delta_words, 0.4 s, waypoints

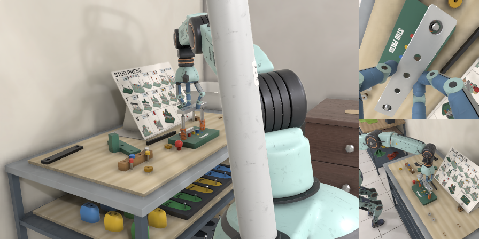R 26 296 1358, 3 100 -2, -83 4 55, 19, tips 0 -41 146, 5 3 146, -5 3 146. Base. Camera 441, -1 25 97, 100 3 0

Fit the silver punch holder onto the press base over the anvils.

R down 17 tipaway 0 open 12t500529490i470483473m530483473 B500500500
